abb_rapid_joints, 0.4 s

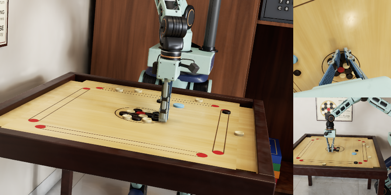R joints 14 55 35 81 -34 55 -62, 611 70 23, 0 0 -100, 100 1 0, 18. Torso joints 204. Base. Camera 1981 273 428, -95 -18 -25, -22 97 11
MoveAbsJ [14.5,55.2,34.5,80.5,-34.2,55.1,-62.0], vmax, fine, tool0;
g_MoveTo 17.6;
Set_torso [203.7];
Set_base [0.0,0.0,0.0];

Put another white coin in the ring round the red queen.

MoveAbsJ [15.3,55.0,34.5,80.8,-34.2,55.0,-62.8], vmax, fine, tool0;
Set_base [0.1,-0.1,0.0];
